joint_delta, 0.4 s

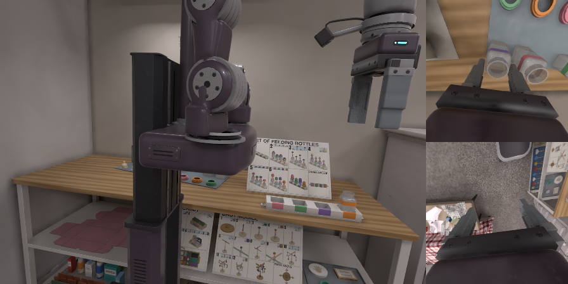R joints 12 -6 14 118 0 54 -12, 330 -246 440, 0 0 -100, 0 100 0, 94. L joints 101 59 13 77 0 31 -23, -25 649 143, 0 0 -100, -98 22 0, 53. Torso joints 863. Base. Camera 139 -673 455, -17 97 -17, 98 18 5

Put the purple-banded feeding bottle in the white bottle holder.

R500500500500500500500500 L499487501510500503502480 B500500500
